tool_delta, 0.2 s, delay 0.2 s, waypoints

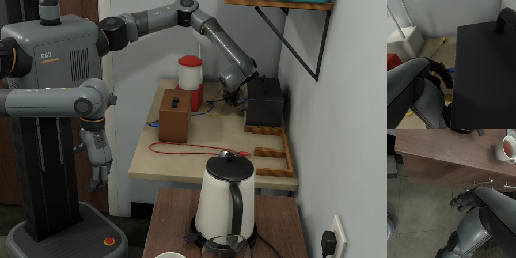R -253 693 1039, -51 82 27, 60 56 -57, 96, tips 17 -13 122, 29 106 124, 6 107 124, -18 107 121. L 217 757 1594, 41 91 11, 31 -3 -95, 15, tips 17 -25 108, 26 -68 109, 6 -44 75, -13 -40 67. Base. Camera 798, 2 48 88, 100 -5 0

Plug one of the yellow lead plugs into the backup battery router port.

R500500500500500500500t500500500i500500500m500500500r500500500 L493496498500504500499t500501500i500501500m500500500r500499500 B500500500
